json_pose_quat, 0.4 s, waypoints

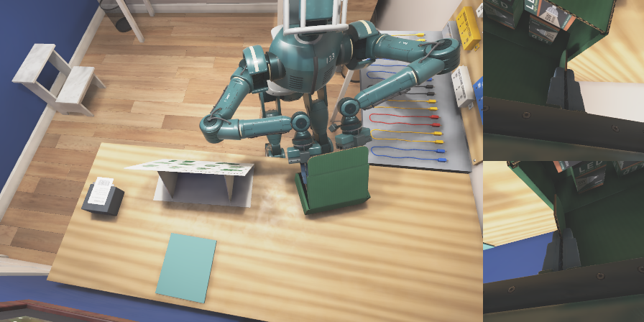R 523 -135 155, 75 -5 -65, 15 98 10, 2. L 503 56 144, 75 5 -66, -17 98 -11, 2. Base. Camera 799 -327 1035, -42 -2 -91, 19 97 -11
{"right": {"position": [0.523, -0.135, 0.155], "rotation": [0.415, 0.091, 0.905, 0.016], "gripper": 0.002}, "left": {"position": [0.503, 0.056, 0.144], "rotation": [0.412, -0.099, 0.906, -0.015], "gripper": 0.002}, "base": [0.000, 0.000, 0.000]}

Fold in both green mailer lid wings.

{"right": {"position": [0.504, -0.138, 0.124], "rotation": [0.526, 0.041, 0.850, 0.016], "gripper": 0.000}, "left": {"position": [0.489, 0.059, 0.111], "rotation": [0.525, -0.047, 0.850, -0.012], "gripper": 0.000}}
